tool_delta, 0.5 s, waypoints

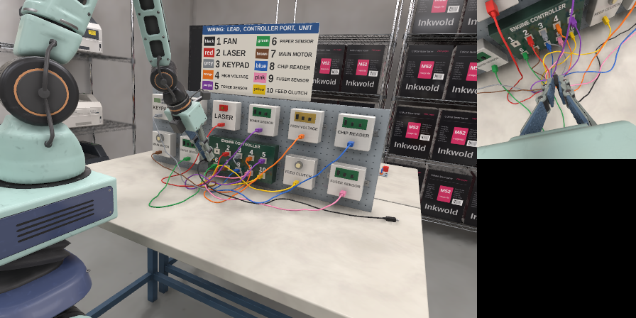R -85 223 924, 37 81 46, 79 -1 -61, 11. Base. Camera 369, 2 24 97, 100 -7 0

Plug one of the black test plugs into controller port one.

R558432562511507487489 B500500500
